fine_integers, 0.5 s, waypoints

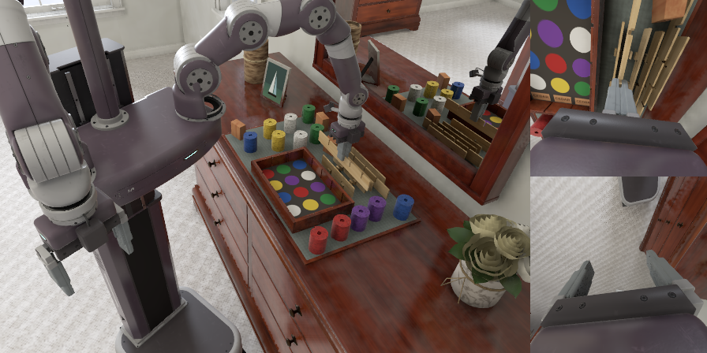R 319 -262 361, 0 0 -100, 0 100 0, 94. L 311 542 109, 0 1 -100, 42 91 1, 3. Base. Camera 761 -384 877, -48 58 -65, 76 65 2
31915,-26161,36090,-3,-31390,27,9400,31069,54212,10938,6736,30660,108,280,0,0,0

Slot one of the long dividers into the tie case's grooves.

31919,-26235,36077,-3,-31407,-1,9400,26444,43900,10900,6745,30678,14,8,-8,-12,-11
